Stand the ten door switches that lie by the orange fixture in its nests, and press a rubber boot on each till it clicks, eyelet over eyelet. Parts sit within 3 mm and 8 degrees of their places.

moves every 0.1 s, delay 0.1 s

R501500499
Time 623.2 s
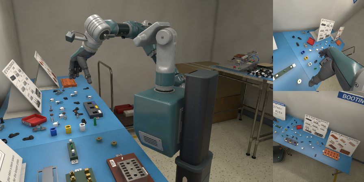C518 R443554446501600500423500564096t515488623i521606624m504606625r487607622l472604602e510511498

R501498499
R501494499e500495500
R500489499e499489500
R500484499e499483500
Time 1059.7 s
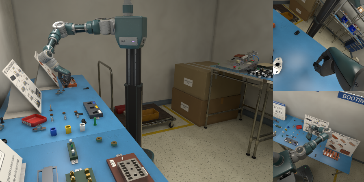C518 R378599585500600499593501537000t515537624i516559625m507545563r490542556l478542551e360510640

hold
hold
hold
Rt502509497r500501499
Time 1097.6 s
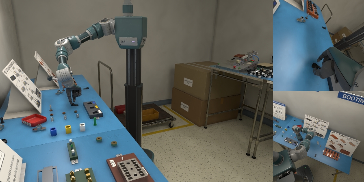C518 R399619552500600500513500599014t515526625i515567626m506543574r490540566l479539560e379537597

R502505501
hold
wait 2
Rt500506500i501493500
hold
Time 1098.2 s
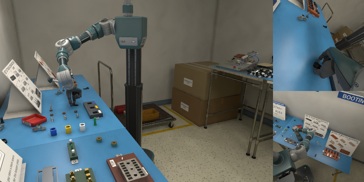C518 R399621552500600500513500599014t515527625i515567626m506543574r490540566l479539560e379539596

Rt500506500i501492500
Rt500506500i500493500
Rt500502499i500497499
Rt501505498i501493497m500500499r500500499l500500499
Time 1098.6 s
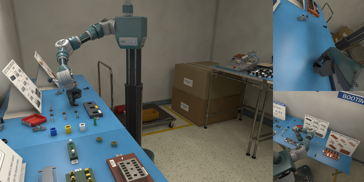C518 R399621552500600500513500599004t515532625i516560627m506543574r490540566l479539560e379539596

Rt501510497i502489496m500500497r500500497l500500497
Rt501512496l501500497
R501492501m500500497r500500497l501501497
R501480501500500499500t501512497i502490497m500500497r500500497l501501497
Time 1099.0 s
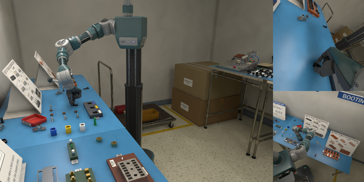C518 R399621552500600500513501599002t515533624i516558626m506543572r490540564l479539557e379539596

R501469505500494499500i502489496m500500497
R500464511500483500500m500500497r500500497l500500498e487477505
R499458517500472501500i501488496m500500497l500500498e484464504
R499453521500465501500t501511496i501489496m500500497r500501497l500500498e483452504
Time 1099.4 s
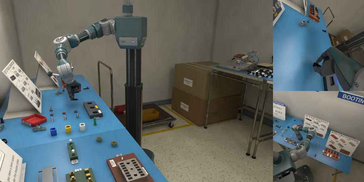C518 R399610554500600499502501600001t515534624i517557625m506544568r490540560l479540554e375533599

R499454523501463500500m500500497l500501498e485450506
R499461521501467500500e489456507
R500473515501476500500m500501498r500501498l500501499e494469505
R501487507
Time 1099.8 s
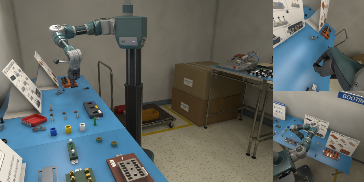C518 R398592562500600499454501589001t515534624i516557625m506544565r490541558l478541552e369513602

R501497502501497500500
Rm500501499r499502499l500501500
hold
B500500498
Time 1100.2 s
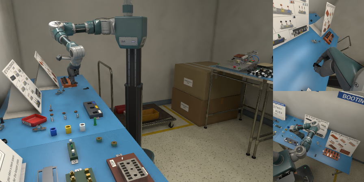C518 R397589564500600500445500583002t515534624i516557625m507545564r490542556l478541551e368509602

B500501491
B501502480
B502503468
B503503457
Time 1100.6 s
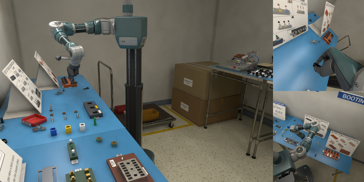C518 R396589566500600500447500585002t515534624i516557625m507546563r489543556l478542551e368509605

B503504448
B503505441
B504506434
B504506428
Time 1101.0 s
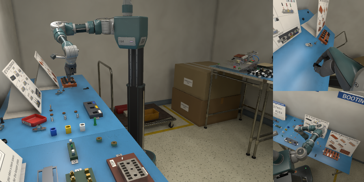C518 R387589578501600500460500592002t515534624i516557625m507546563r489543556l478542551e365509621

B504506423
B504507420
B505507418
B505507417
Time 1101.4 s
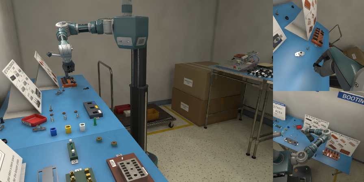C518 R377589600501600500481500598002t515534624i516557625m507546563r489543556l478542551e365509646

B505506419
B505506422
B504506426
B504506431
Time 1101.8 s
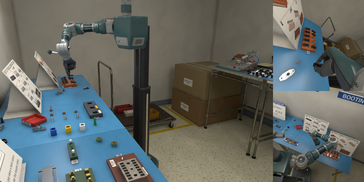C518 R373589625501600500504500600002t515534624i516557625m507546563r489543556l478542551e372509673

B503505438
B503505446
B502504455
B502503465
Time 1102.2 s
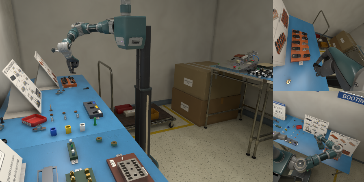C518 R373589644500600500523500597002t515534624i516557625m507546563r489543556l478542551e381509692

B501502476
B501501487
hold
hold
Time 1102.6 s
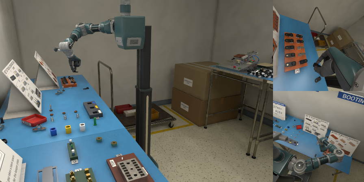C518 R374589653500600500531500595002t515534624i516557625m507546563r489543556l478542551e386509699

hold
hold
hold
R495503508500490500500
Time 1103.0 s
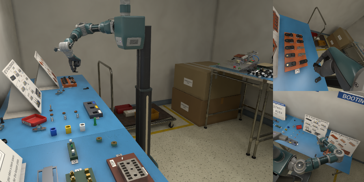C518 R374589652500600500530500595002t515534624i516557625m507546563r489543556l478542551e386509699

R487508518500479500500
R481514526500471501500
R479518529500467501500
R481520527500468501500
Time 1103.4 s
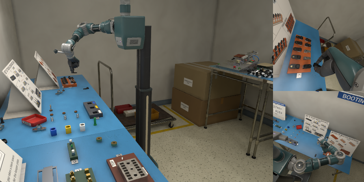C518 R368593660500600500500500600002t515534624i516557625m507546563r489543556l478542551e388509704

R484520523501472501500
R489517516501479501500
R492514510500485501500
R497510505500492501500
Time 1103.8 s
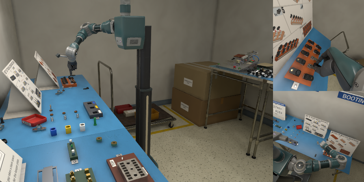C518 R361601669500600500464500593002t515534624i516557625m507546563r489543556l478542551e393510711

R500508501500497501500
R502505499
R502503499
hold
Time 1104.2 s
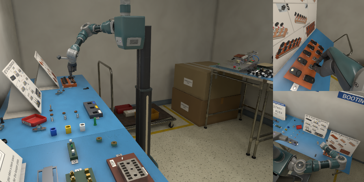C518 R361604670500600500459500591002t515534624i516557625m507546563r489543556l478542551e394511712

hold
R501499500
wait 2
R501501499
R501504500
R501505500e498500497
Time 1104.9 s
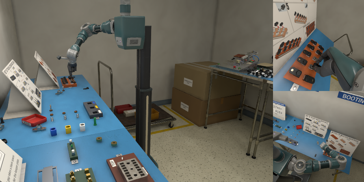C518 R361605670500600500459500591002t515534624i516557625m507546563r489543556l478542551e394511712

R501505500500500501500
R501505499
R502506499
R501505499
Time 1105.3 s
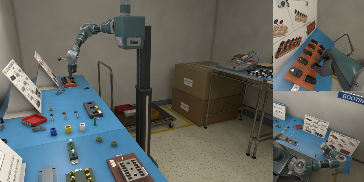C518 R360607670499600500459500591002t515534624i516557625m507546563r489543556l478542551e393512711

R501505500
R501505500
R502505500
R502505499
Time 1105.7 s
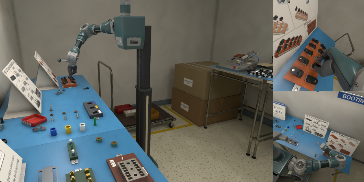C518 R360610670499600500459500591003t515534624i516557625m507546563r489543556l478542551e393513710

R502505499
R501505499
R501504500
R501503500
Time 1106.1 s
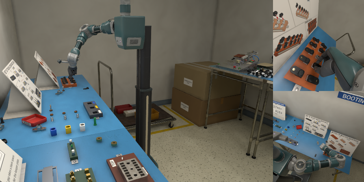C518 R360612670499600500459500591003t515534624i516558625m507546563r489543556l478542551e392514709

R501502499
R501502499
hold
hold
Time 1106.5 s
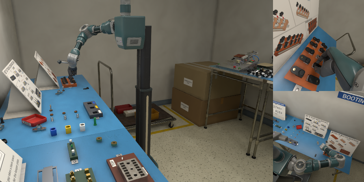C518 R360613670499600500459499591003t515534624i516558625m507546563r489543556l478542551e392514709

hold
R502502500
R502503500
R502504500
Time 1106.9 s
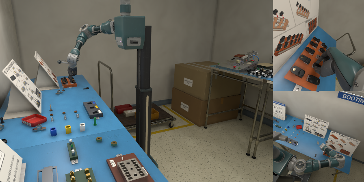C518 R360613670499600500459500591003t515534624i516558625m507546563r489543556l478542551e392514709

hold
R501505500
hold
R502505500
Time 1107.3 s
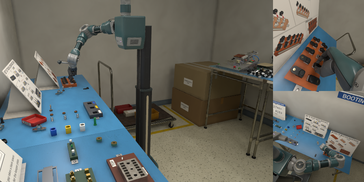C518 R360613670498600500459499591003t515533624i516558625m507546563r489543556l478542551e392515708

hold
hold
R501500500500500500500
hold
hold
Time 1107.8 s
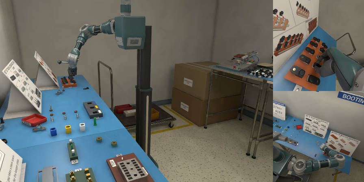C518 R360613670498600500459500591003t515533624i516558625m507546563r489543556l478542551e392514709

hold
hold
R501499499
hold
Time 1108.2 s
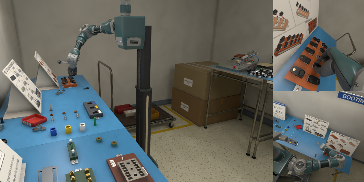C518 R360613670498600500459500591003t515533624i516558625m507546563r489543556l478542551e392514709

hold
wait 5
Rt502510497i502491497
Rt501504499i501497499
Rt500499500i500501500
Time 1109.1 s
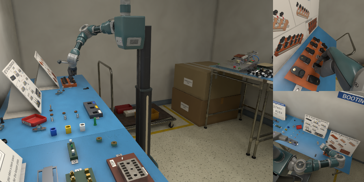C518 R360613670499600500459500591003t515533624i516558625m507546563r489543556l478542551e392514709

Rt500499500
Rt500498500i500501500
Rt500498500i499502500
Rt500495500i499506500m500500501r500499501l500500501
Rt500492500i499509500m500498504r500498504l501498503
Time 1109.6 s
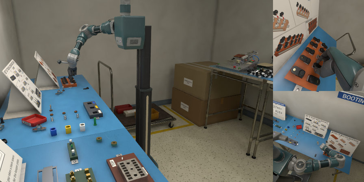C518 R360613670499600500459500591007t515531624i516560626m507546563r489543556l478542551e392514709

Rt500495500m500497506r500499503l501497504
Rm500500505r500499506l500499504
Ri500501500m500500504l500500503
Rm500501504l500500503
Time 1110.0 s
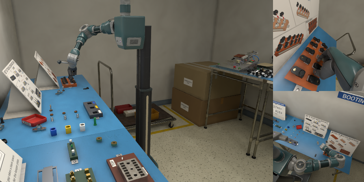C518 R360613670498600500459500591017t515525624i515569626m507543569r490541560l478540555e392514709

R502498500m500500502r500500502
R502489500m500500502r500500502l501500502
R503480499m500500502
R514481491499500500500r500500501l501500501
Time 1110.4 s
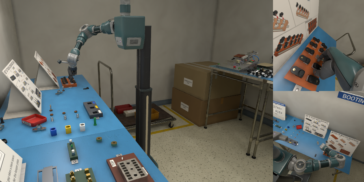C518 R360611670499600500459500591017t515524624i515570626m507544572r490541564l478540558e392514709

R529487480m499500502r500499501
R543493471500499499500l500499501
R550497465
R553503463
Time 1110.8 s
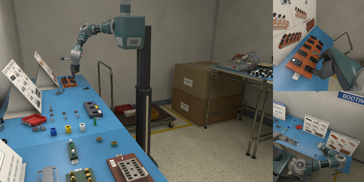C518 R370605664499600499459501591017t515524624i515570626m506544574r490540566l479539559e392513709

R553507463501499499500e483518463
R548509467
R541510472
R531511479
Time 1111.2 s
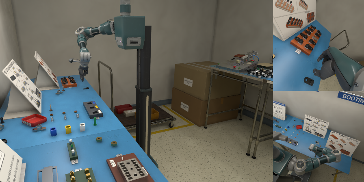C518 R392608649499600500458500591017t515524624i515570626m506543574r490540566l478539560e385521694

R522510486
R512509492
R505508497
R501506499
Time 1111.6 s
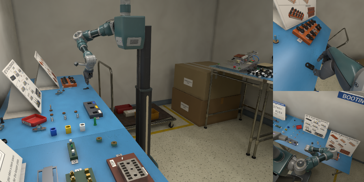C518 R401612642500600500458500591017t515524624i515570626m506543574r490540566l478539560e384528685

hold
hold
hold
R502510499500499500500i500498499
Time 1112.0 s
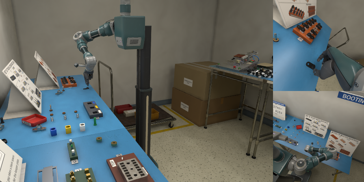C518 R401614642500600500458500591017t515524624i515570626m506543574r490540566l478539560e384529684

R502519499500498500500t501505499i501493498m500500499r500500499l501500499
R502518499t501502500i500498500m501500500r501500500l501500500
R501510499i500499500
R501505500t500505499i500496499m500500498r500500499l500501499
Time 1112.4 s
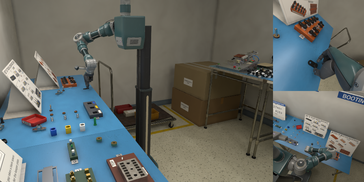C518 R402619642500600500456500590012t515527624i516565625m506543574r490540565l479539559e385532683

Rt500500501i499500500m499500500r499500500l500501500
Rt500502500i500499500
Rt500498501i500503501r500500501l500500501
Rt500502500i500500501m500500501
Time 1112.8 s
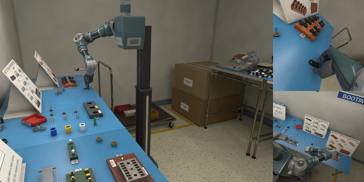C518 R401621642500600500456500590011t515528624i516566625m506543574r490540566l479539560e385533683

Rt500504500i500497500
Rt500505500i500495500
Rt500505500i500495500
Rt500504500i500496500
Rt500504500i500495500
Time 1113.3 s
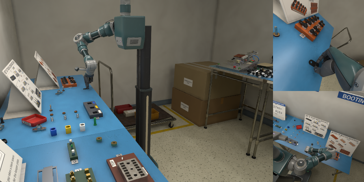C518 R401621642500600500456500590004t515533625i516561626m506543574r490540566l478539560e385533683

Rt500502499i500497499
Rt500506498i501493498m500500498r500500498l500500498
Rt501511496i502489496m500500497r500500497l501500497
Rm500500497r500500497
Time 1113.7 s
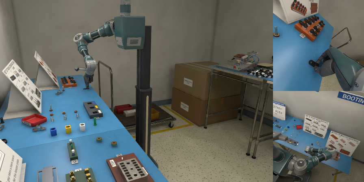C518 R401621642500600500456500590002t515534624i516559625m506543573r490540565l478539559e385532683

R502497499t501512496i502489496m500500497r500500497l501501497
R502487499t501511497m500500497r500500497
R500477499501501500500m500500497r500500497l500500498
R496477503501510500500m500500497r500500497l500500498
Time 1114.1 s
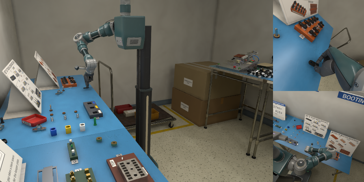C518 R401617642500600500456500590000t515536624i516558625m506544570r490540561l479540555e385532683

R491484508500520500500
R486489512500529500500m500500497r500501497l500501498
R484490514500535500500
R483490514500537500500m500500497l500501498
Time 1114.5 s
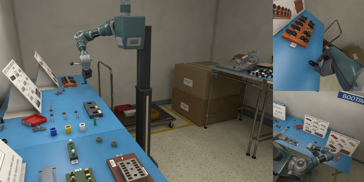C518 R397611646500600500487500599000t515536624i516558625m506544566r490540558l479541553e385528689

R483490515500537500500
R483491515500537501500i501490497m500501498r499501499l500501499
R483492515500537501500
R483492515500536500500e507491518
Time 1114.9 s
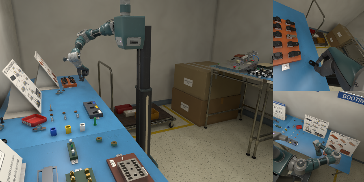C518 R389607652500600500540500592000t515536624i516558625m506544564r490541556l478542551e388525698

R483493515500536500500r500502499
R483493515500537500500
R484494515500537500500
R484494515500536500500
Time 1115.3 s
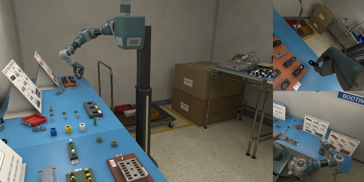C518 R381604659500600500581500558000t515536624i516558625m506545563r490543556l478542551e392522706

R484495515499536500500
R483495515499536501500
R483496515500537501500
R483497515500537500500
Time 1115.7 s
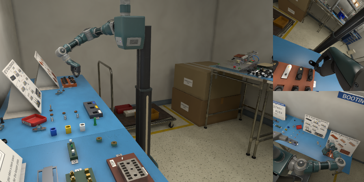C518 R373602665500600500600500509000t515536624i516558625m506545563r490543556l478542551e396520713

R483497515500537500500
R483497515500536501500
R484498515500536501500
R484498515499536501500
